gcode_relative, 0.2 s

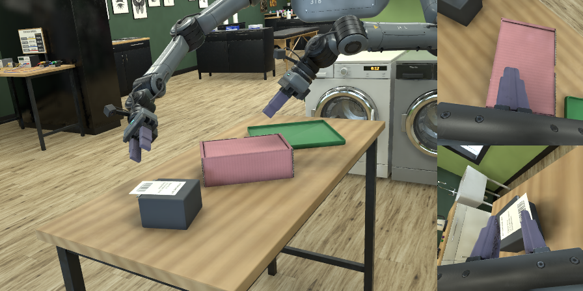R 713 -448 142, 85 38 -36, 3 -72 -70, 33. L 497 -163 186, 26 -66 -71, -93 -37 0, 0. Base. Camera 1614 71 460, -90 -31 -30, -30 95 -9

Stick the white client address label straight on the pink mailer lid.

T1 G91 G1 X0.0 Y-0.1 Z-18.0
T2 G91 G1 X0.0 Y0.0 Z-18.2 A0.0 B0.0 C0.0 S0.4
